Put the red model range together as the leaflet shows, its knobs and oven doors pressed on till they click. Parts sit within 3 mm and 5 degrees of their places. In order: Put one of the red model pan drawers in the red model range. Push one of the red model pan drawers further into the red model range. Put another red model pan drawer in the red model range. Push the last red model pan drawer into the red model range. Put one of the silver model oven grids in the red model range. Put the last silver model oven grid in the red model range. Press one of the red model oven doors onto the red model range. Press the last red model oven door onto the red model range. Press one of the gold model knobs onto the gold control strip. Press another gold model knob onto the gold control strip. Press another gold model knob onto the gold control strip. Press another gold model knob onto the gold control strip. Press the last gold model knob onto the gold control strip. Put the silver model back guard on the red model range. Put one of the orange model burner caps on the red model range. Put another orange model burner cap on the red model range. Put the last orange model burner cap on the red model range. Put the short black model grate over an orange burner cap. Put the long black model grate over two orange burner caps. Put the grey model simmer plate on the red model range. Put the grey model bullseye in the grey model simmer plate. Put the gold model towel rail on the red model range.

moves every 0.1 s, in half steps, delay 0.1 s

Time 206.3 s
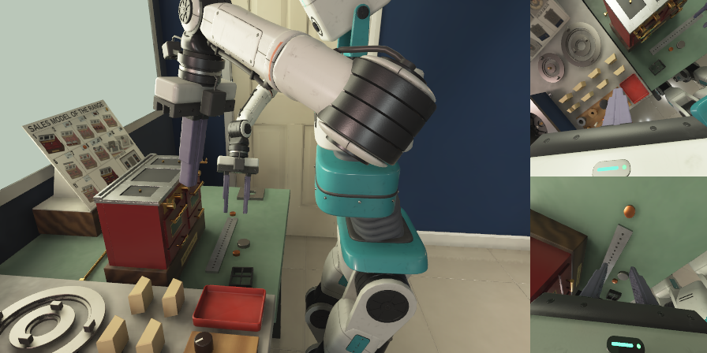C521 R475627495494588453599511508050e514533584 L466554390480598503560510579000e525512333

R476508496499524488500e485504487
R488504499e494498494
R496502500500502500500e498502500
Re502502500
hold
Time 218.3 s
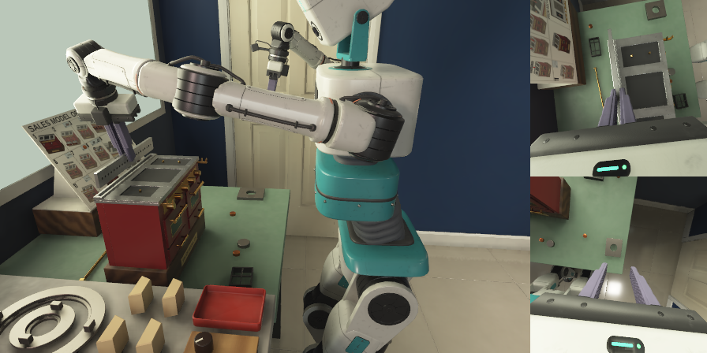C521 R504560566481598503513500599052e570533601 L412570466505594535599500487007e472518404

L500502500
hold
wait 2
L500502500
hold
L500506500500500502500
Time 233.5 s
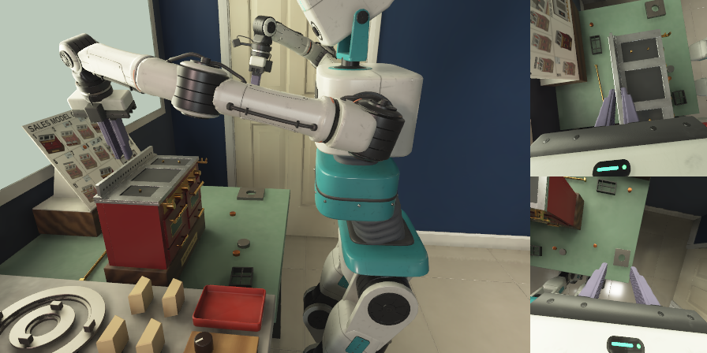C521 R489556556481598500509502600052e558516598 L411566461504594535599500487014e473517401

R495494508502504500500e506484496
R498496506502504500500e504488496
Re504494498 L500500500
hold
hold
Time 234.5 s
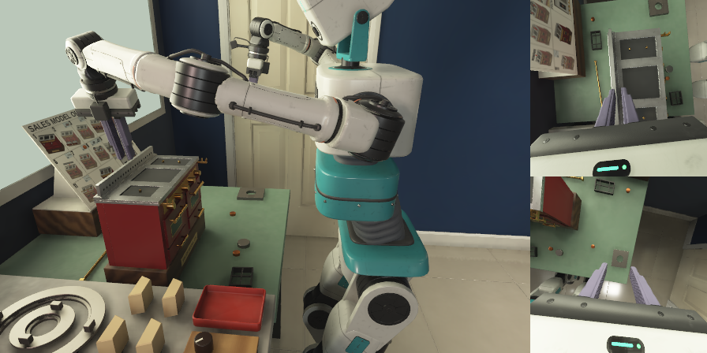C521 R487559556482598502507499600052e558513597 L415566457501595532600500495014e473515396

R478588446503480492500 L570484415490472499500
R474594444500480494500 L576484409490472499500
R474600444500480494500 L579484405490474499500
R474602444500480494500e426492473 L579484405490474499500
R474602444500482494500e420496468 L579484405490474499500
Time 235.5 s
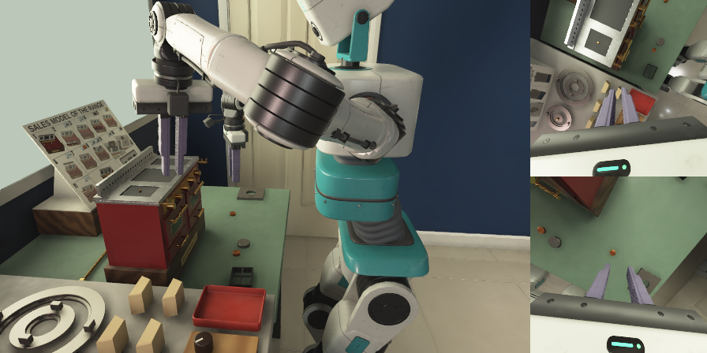C521 R474613526497600501470498595038e518515583 L456557408485598511589509546014e506511343

R486580475498486498500 L555488432492474503500
R491552487500492498500 L533492458494478502500
R496526498500496500500 L515494479496486500500
hold
R500500502
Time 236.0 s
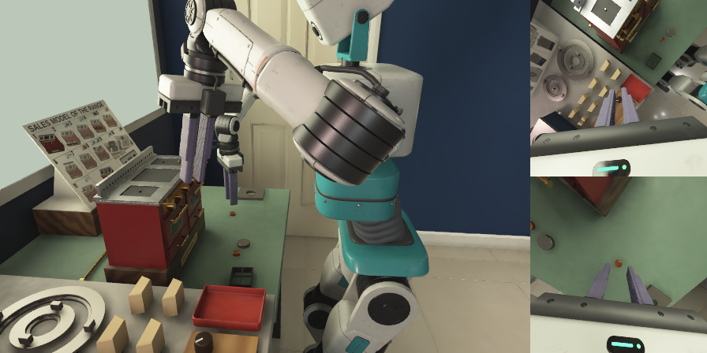C521 R472629521500600500462500592038e508526577 L467555395480598504578514561014e519517334

R498500500 L500500500498500500500
hold
hold
R500506500 L500500500
R500516500
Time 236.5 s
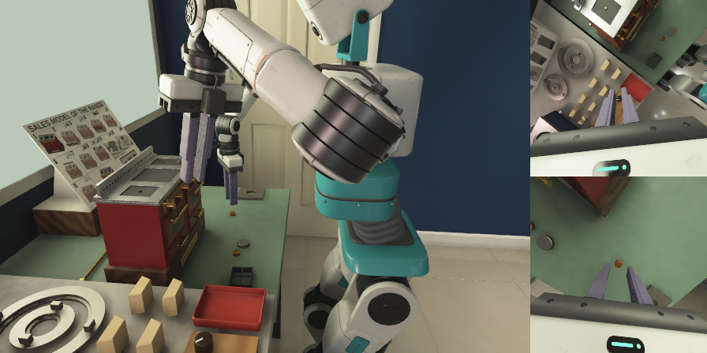C521 R471629521500600500462500592038e508526577 L467555395480598503578514561014e519517334

R502530502
R502540502500498500500
R500542502
R500538500
R500526498e500526502
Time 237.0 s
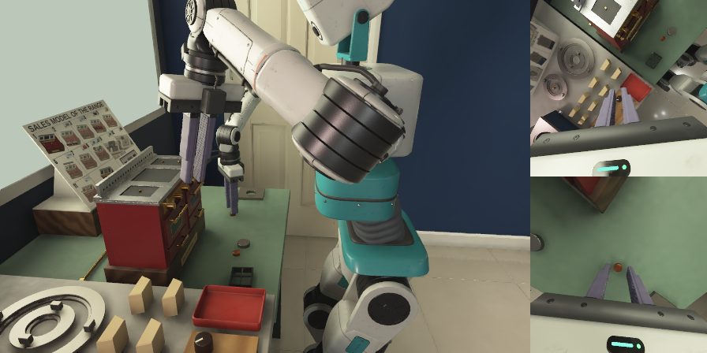C521 R472639522500600500461500592038e506531576 L467555395480598503578514561014e519517334

R500514500e505524508
R500506502
R500502500
hold
hold
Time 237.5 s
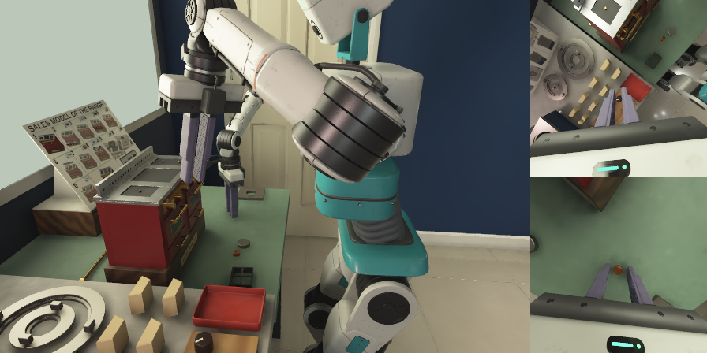C521 R472642522500600500461500592038e506535576 L467555395480598503578514561014e519517334

R500500500500500500462
hold
hold
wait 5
R500492500
R500482500
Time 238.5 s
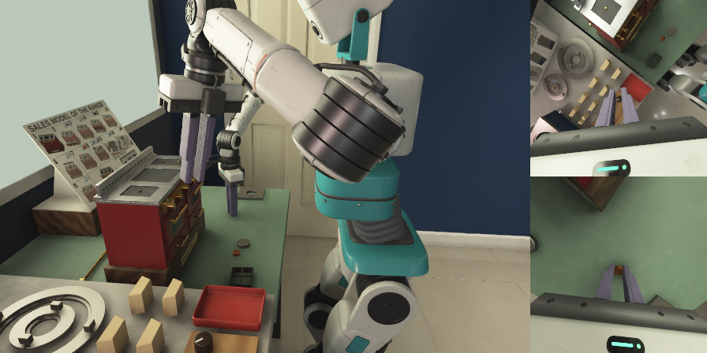C521 R472642522500600500461500592020e506535576 L467555395480598503578514561014e519517334

R500464500
R500446500
R498422500
R496400498e517446509
R494388494
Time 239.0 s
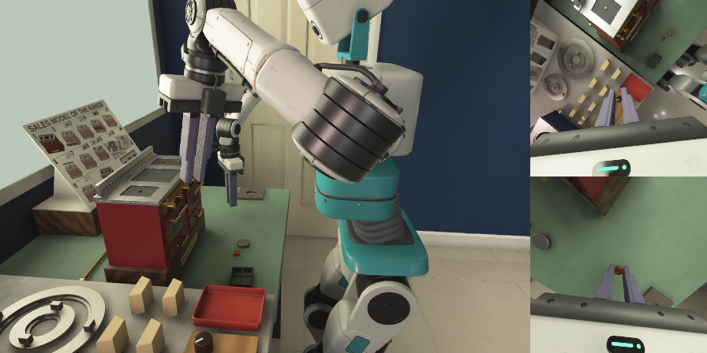C521 R471629522499600500461500592020e509530579 L467555395480598503578514561014e519517334

R493384491500500498500
R487384487
R483388483e503450486
R478390476e496446476
R472392472
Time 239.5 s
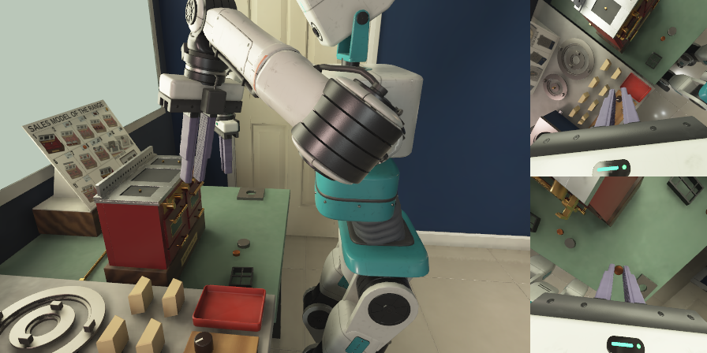C521 R469597519500600500461500592020e513515578 L467555395480598503578514561014e518517334

R466396464
R459402457
R450412446e468460434
R442422438e463464421
R433442429e456478409
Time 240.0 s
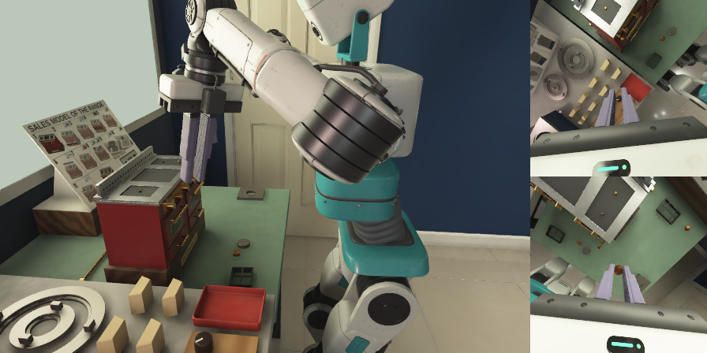C521 R458569508500600500461500592020e507503565 L467555395480598503578514561014e518517334

R427466423e455494401
R429508425e456512405
R438542436
R460560463
R485560489
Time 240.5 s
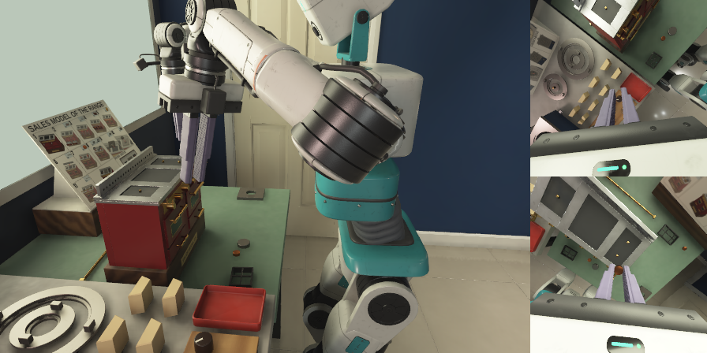C521 R441565488501600500461500592020e495504539 L467555394480598503578514561014e518517334

R498546502
R500528502
R500512500
R500504500
hold
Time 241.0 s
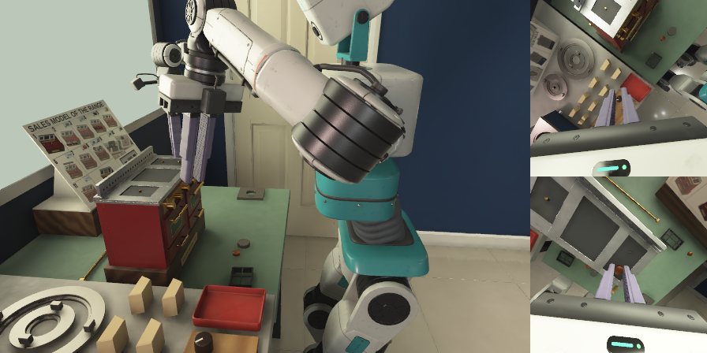C521 R439575486500600500461500592020e492508539 L467555395480598503578514561014e519517334

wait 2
R500502500
hold
R502506500
R502508498
R502510500
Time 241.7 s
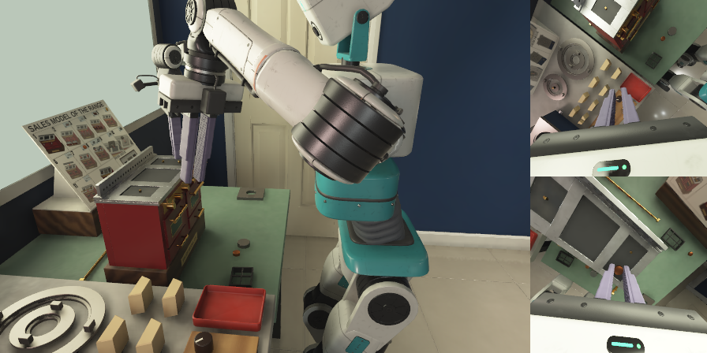C521 R439576486500600500461500592020e492509539 L467555395480598503578514561014e519517334

R500510500
R500510500
R500508500
R500508500
R500508500
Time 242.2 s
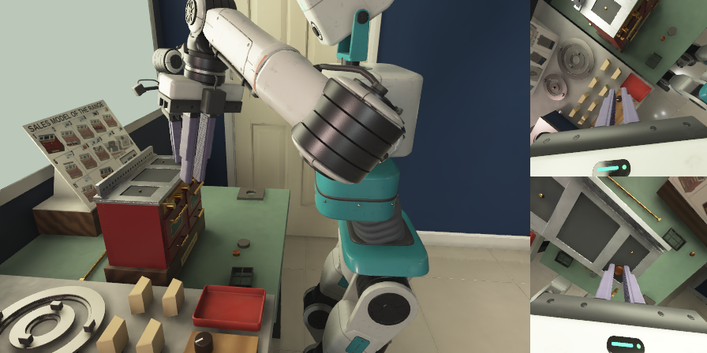C521 R439578486500600500461500592020e492510540 L467555395480598503578514561014e519517334

R500508500
hold
hold
R500502500500500500510
R500502500500500500508
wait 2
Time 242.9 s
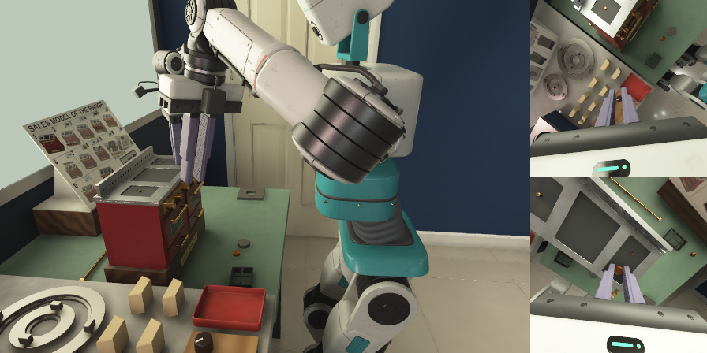C521 R439580486500600500461500592024e492511540 L467555395480598503578514561014e519517334

R500500500
R500492500
R500482500e504484494
R500466500
R500454500
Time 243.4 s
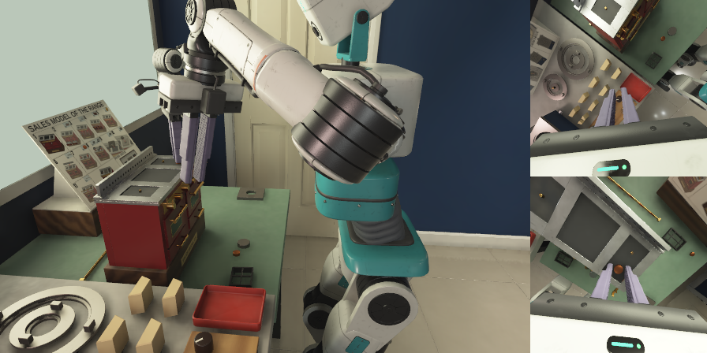C521 R439577486500600500461500592028e492509540 L467555395480598503578514561014e519517334

R500456500
R500468500
R500482498
hold
hold
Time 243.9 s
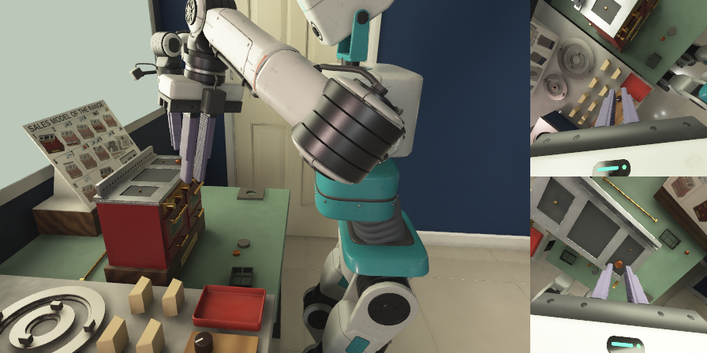C521 R439568486500600500461500592028e493506538 L467555395480598503578514561014e518517334

hold
R503486508502504502500 L503512512502502498524
R513470519502508504500 L506526526504506498500
R531460544500514506500 L513548549504510498500
R551460570500518506500e548464583 L517568569506510496500
R562466588500520506500e561468598 L518580581506510496500
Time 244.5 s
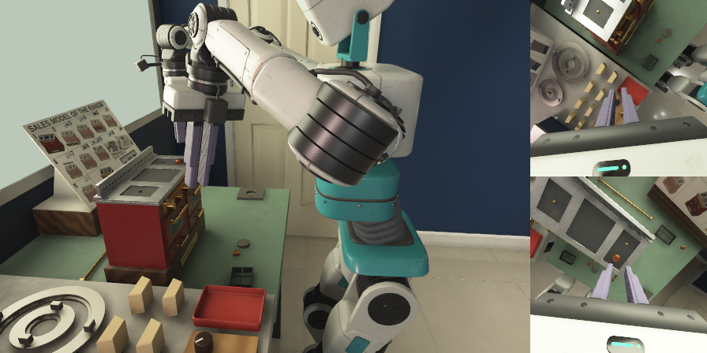C521 R443563491497600501467498594028e497502544 L468561400481598506580512558014e517517335

R568474595500520506500e569480601 L518582583506508498500
R572480597500520506500e575492599 L518584583506508498500e452490531
R571486599500518504500e580502594 L518586583506510498500e445492538
R571490599500518504500e584510588 L516586583506510498500e437498546
R571492599500518504500e589520582 L516588581508508499500e432508554
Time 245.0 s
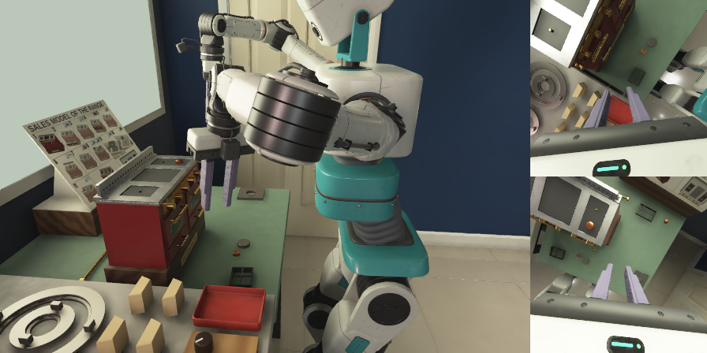C521 R461556516489599501484497599028e517497572 L473584423485598512585507551038e504515343

R573494599500518504500e593532577 L516588581508508499500e432516561
R574496597500518504500e596542569 L517588579506508498500
R570496595500520506500 L513590579506508500500
R562498588500520506500 L511590577508508501500
R546500565500518504500 L511590571508508499500
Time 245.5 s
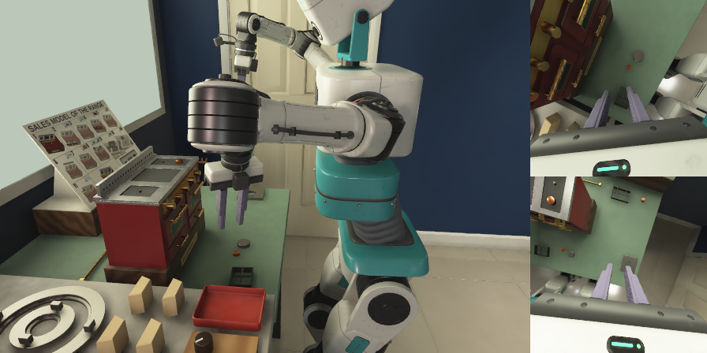C521 R480554543483599502502498600028e543507593 L478609445488598517589503545038e484520362

R529500540500514502500 L508586563508508501500
R513500519500508500500 L501566542506506500500e477540543
R504500506500504500500 L498542524504504500500
L497522510
hold
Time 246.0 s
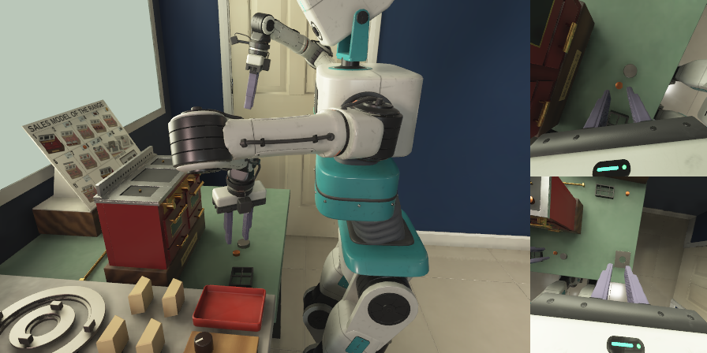C521 R487554553480598503513500599028e553515598 L480628459490597523592500539038e475533376

hold
hold
L498508502
L496518506502500500500
L495530510
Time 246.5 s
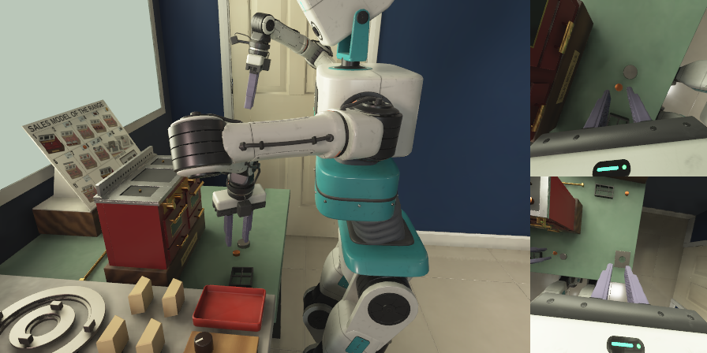C521 R487554553480598503513500599028e553515597 L480630460490597523592500539038e475534376

L495538512
L495538512
L495532508
L498522506
L500514504
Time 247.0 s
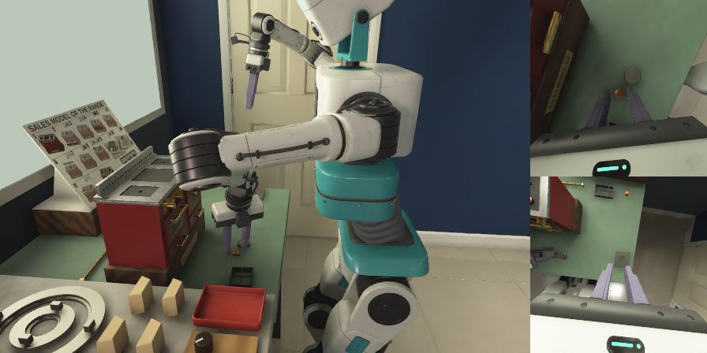C521 R487554553480598503513500599028e553515597 L478640463490597524592500539038e474541380

hold
hold
hold
L500500500500500502462
hold
hold
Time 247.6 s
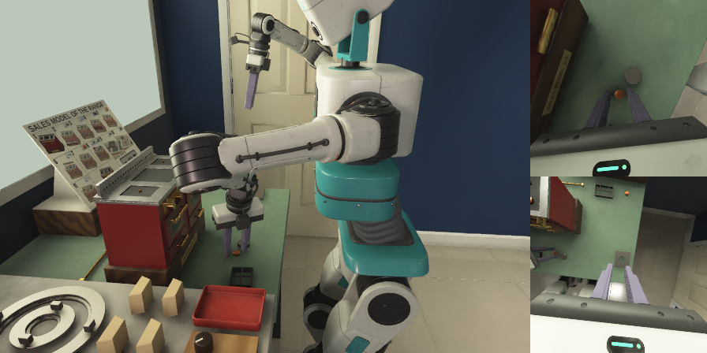C521 R487554553480598503513500599028e553515597 L478641463489596524592500539038e474542380

hold
hold
hold
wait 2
L500490500
L500478500
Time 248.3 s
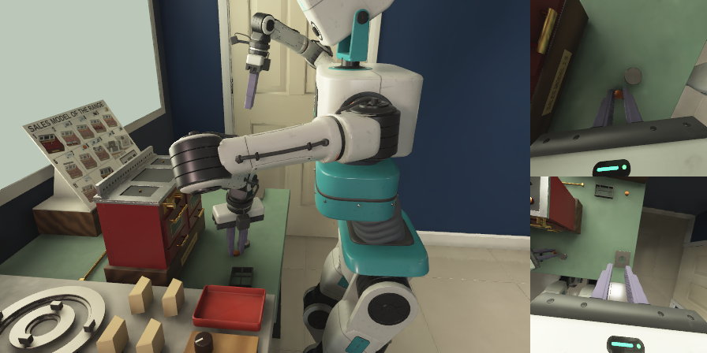C521 R487554553480598503513500599028e553515597 L478641463489597524592501539020e474542381

L498464500e498468494
Re502498500 L500446498
L513420487500492498500
L522400475500484498500
L516392465498482498500
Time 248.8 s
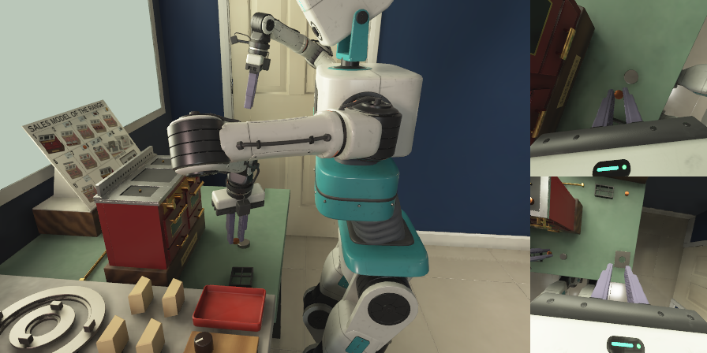C521 R487554553480598503513500599028e553515597 L479627462489596524591500541020e475533378

L501388460498482500500
L489390457498482500500e540436449
L479392456498480498500e546438449
L467394456498480498500
L455396457498482500500
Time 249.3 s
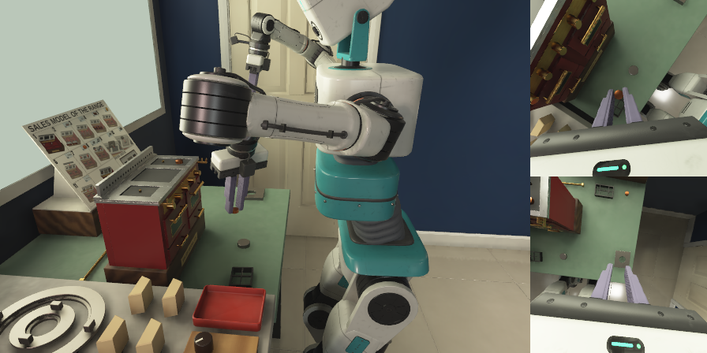C521 R487554553480598503513500599028e553515597 L479597451485597521582500557020e485516363

L441402458498482500500
L428410461500480500500
L414422466500480500500
L402436471500482500500
L391456481500484502500e489486521
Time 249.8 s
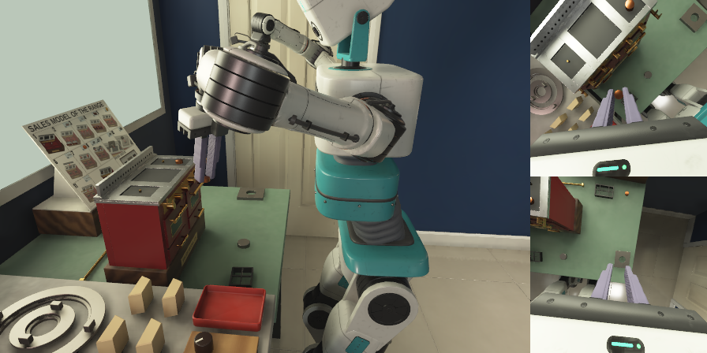C521 R487554553480598503513500599028e553515597 L462571440482597518571500571020e493510355

L385476488500486502500e478488535
L380496498500488502500
L385514504500490504500
L421534505500494504500
L462544503
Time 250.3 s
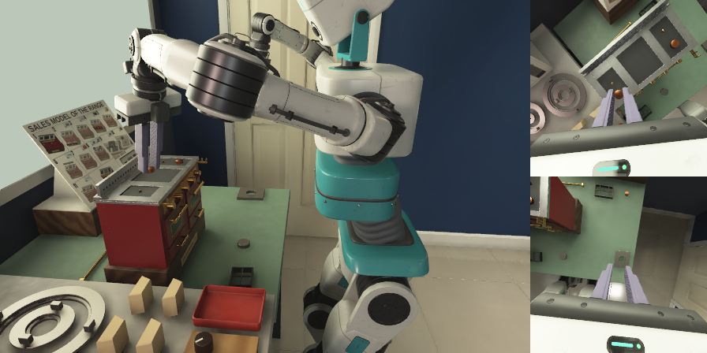C521 R487554553480598503513500599028e553515597 L431566437481597516561499579020e486509365

L488540501
L498526500
L500514500
hold
hold
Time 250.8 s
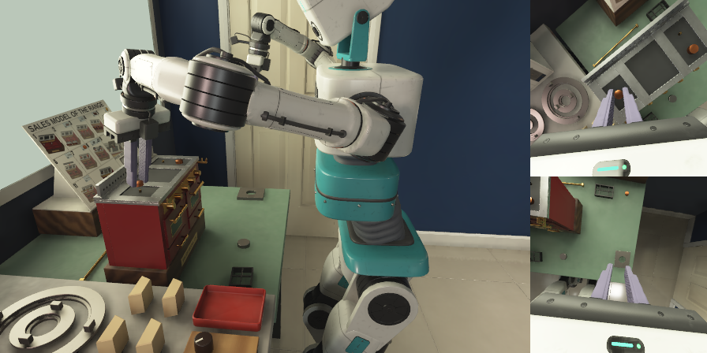C521 R487554553480598503513500599028e553515597 L426574438479596516561500580020e484513366

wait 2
L500502502
L500506502498500500500
L502508500
L502510500
L500512500
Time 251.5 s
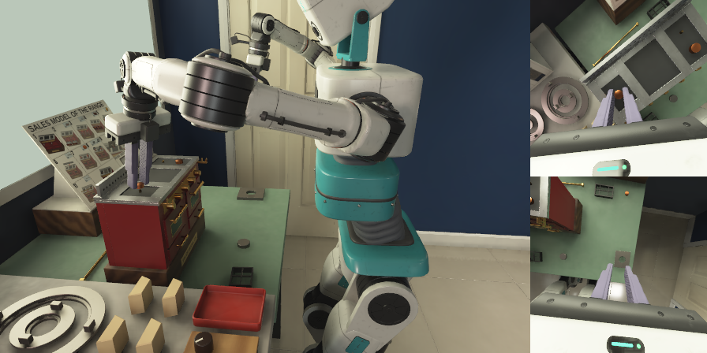C521 R487554553480598503513500599028e553515597 L426576438479597515561501580020e484513366

L500512500
L500510500
L500508500
L500506500
L500504500
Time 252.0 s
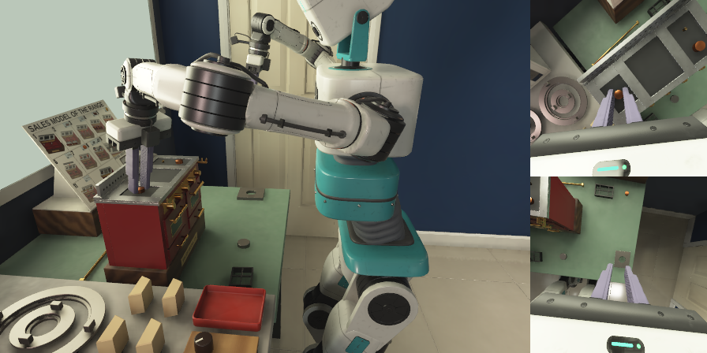C521 R487554553480598503513500599028e553515597 L426579438479597515561500580020e483514366

hold
hold
L500502500500498500510
L500502500500498500508
hold
hold
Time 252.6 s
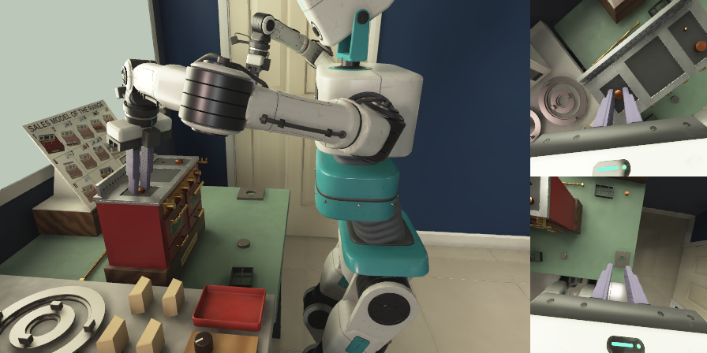C521 R487554553480598503513500599028e553515597 L426579438479597515560501580020e483514366

hold
hold
L500494500
L502488498
L506476496
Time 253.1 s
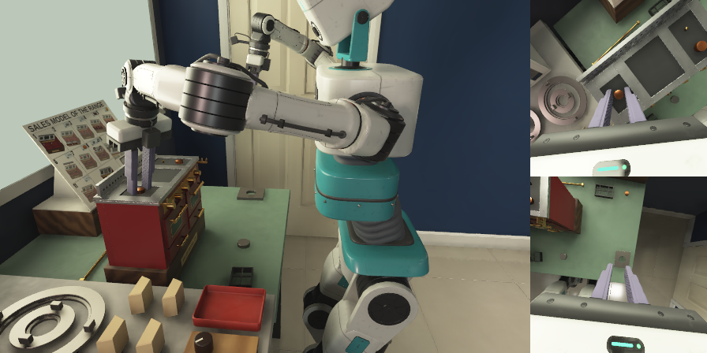C521 R487554553480598503513500599028e553515597 L426579438479597515560501580028e483514366

L508460495
L511456493
L509462493e510478497
L504476496
hold
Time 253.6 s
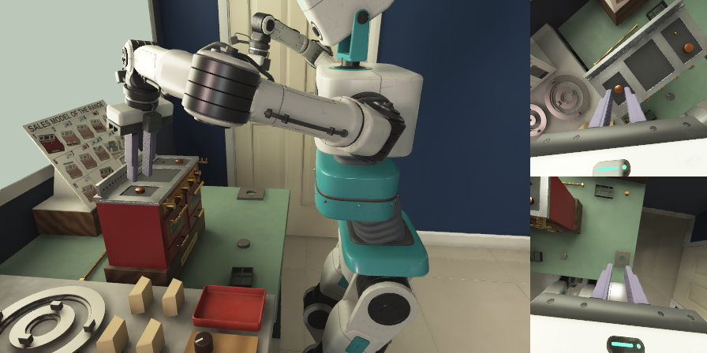C521 R487554553480598503513500599028e553515597 L428569436479597515560501580028e486510365

L500500500
L500500500
hold
R492506501500500502510 L504492496
R480516503502500504500 L511478491500496500500
R458534505502500506500 L526464474500488498500
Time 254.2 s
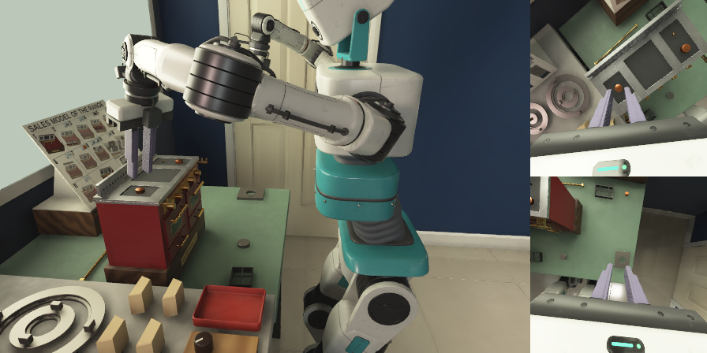C521 R487555553480598503513500599028e553515597 L429567436479597515560501580028e486509365

R431554509501498508500 L550456447498480496500
R413566512501498510500 L565458428498476496500
R405572514501500510500e464502494 L576468417498474496500
R403576513501500510500e461500491 L580478411498474494500
R403576513501500510500 L583484407498474494500
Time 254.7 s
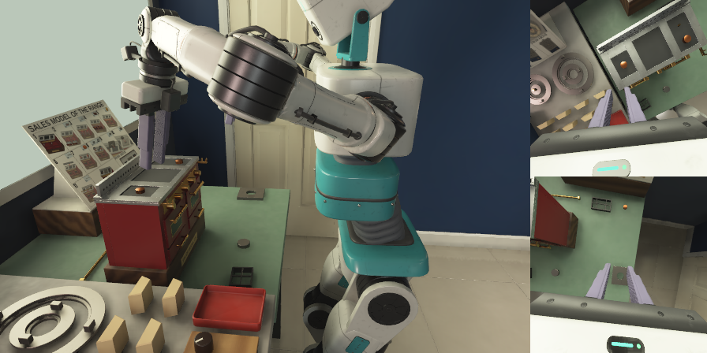C521 R467570556473596504513499599038e546516596 L443557421478597511544500590028e497507352

R403576513501500510500 L580488409498472496500
R403576513499500510500 L578494413498472496500
R403578513499500510500 L565498428498474494500
R405578514501500510500e438518474 L543500451496478496500
R405580516501500510500e438522470 L522500473496486496500
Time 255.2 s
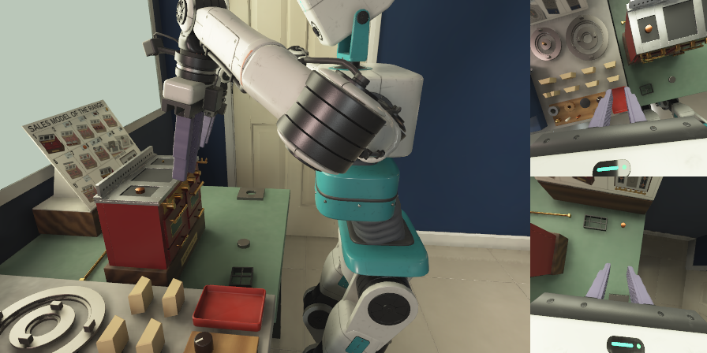C521 R441591559467594504513500599038e530520591 L464554398479598505520499598028e516516336

R405578516501500512500e436530466 L509500491498494498500
R405580514501500510500 L502500498500498498500
R405580514501500510500
R409580512501500512500
R415580512501500512500
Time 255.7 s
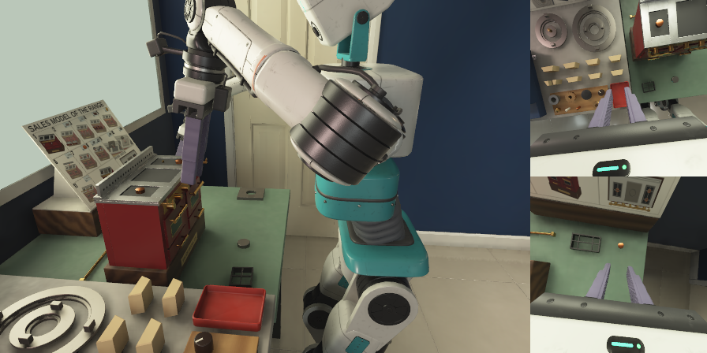C521 R415613563460592505513500599038e511529580 L467554394480598503513500599028e518517334

R431568509501500510500
R453548507501500508500
R474526504
R488508501502500504500 L500500500
R496500500
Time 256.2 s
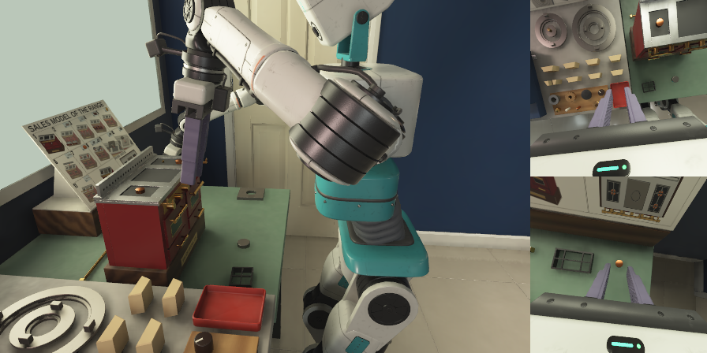C521 R400629565454589506512500599038e501543569 L467554394480598503513500599028e518517335

hold
R500500502
hold
hold
R496508502
R492516503
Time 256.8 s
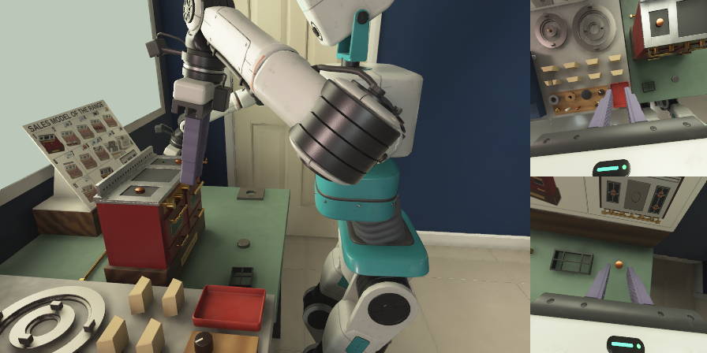C521 R399629565453588506512500599038e501543569 L467554394480598503513500599028e518517335

R486528503
R482536505
R482538503
R484532503
R490520503
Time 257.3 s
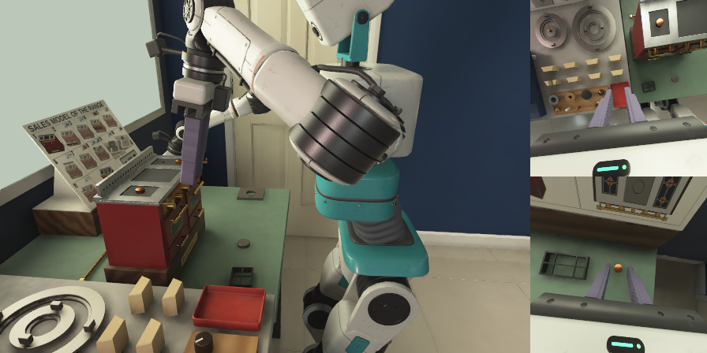C521 R396637566454588506512500599038e497551562 L466554394480598503513500599028e518517335

R494510502
R498506500
hold
R500500502
hold
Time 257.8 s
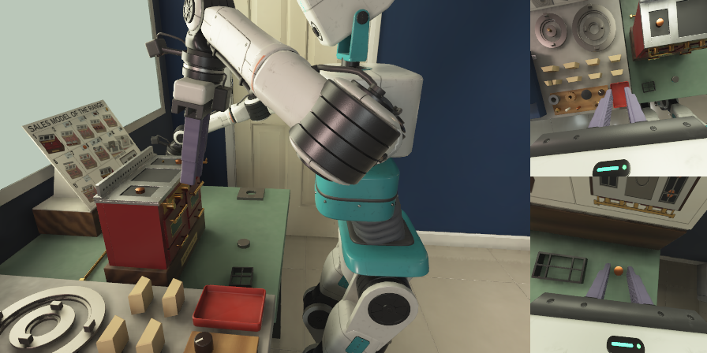C521 R394640566453588506512500599038e496555557 L467554394480598503513500599028e518517335

R500500500498500500462
hold
hold
hold
hold
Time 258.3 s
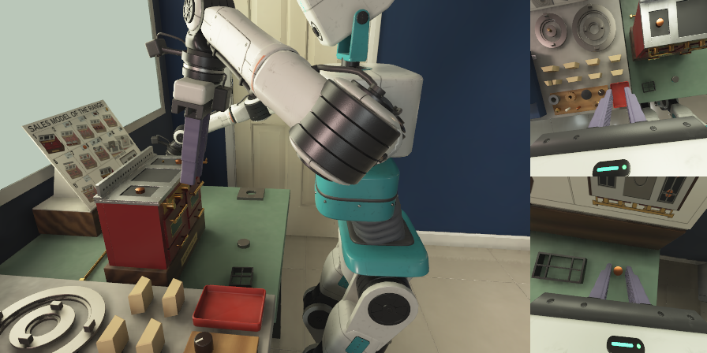C521 R394640567453588505512501599020e496555557 L467554394480598503513500599028e518517335

hold
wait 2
R500492500
R500480500
R500464500e501468518
R500448500
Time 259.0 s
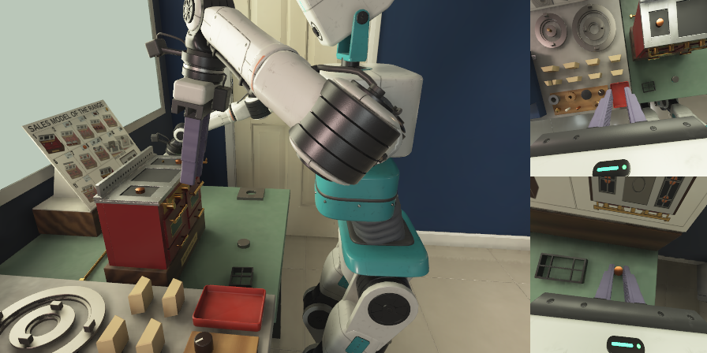C521 R394637567453588505512500599020e496553559 L466554394480598503513500599028e518517335

R500424498
R503402492500496498500
R505390484500494498500
R510388477500492498500e514432523
R512392467500492498500e515432519 Le504494500
